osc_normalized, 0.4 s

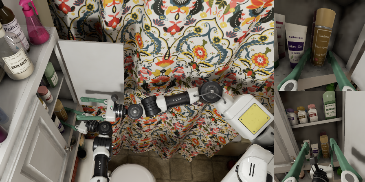R 740 258 1458, 71 71 0, 71 -71 1, 80. L 854 333 1314, 88 48 0, 48 -88 0, 56. Camera 217 429 2357, 39 -40 -83, -67 -75 4

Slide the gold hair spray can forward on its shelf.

[0.000, 0.000, 0.000, 0.000, 0.000, 0.000, -0.29, 0.015, 0.008, -0.001, 0.000, 0.000, 0.000, 0.46]
